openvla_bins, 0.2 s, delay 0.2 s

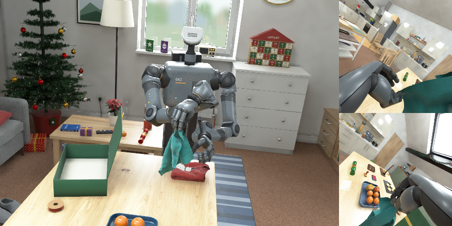R 48 64 1488, -34 94 4, -51 -15 -85, 0, tips 18 45 121, 24 57 124, 6 56 124, -13 52 121. L 123 186 1557, -68 45 -58, -73 -28 63, 25, tips 17 -27 123, 25 -68 124, 6 -69 125, -15 -69 121. Base. Camera 917, 7 -94 -34

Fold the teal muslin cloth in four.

128 128 128 128 128 128 0 128 128 128 128 128 128 128 128 128 128 128 128 122 132 123 128 128 128 60 128 128 128 128 129 128 128 129 128 128 129 128 128 128 128
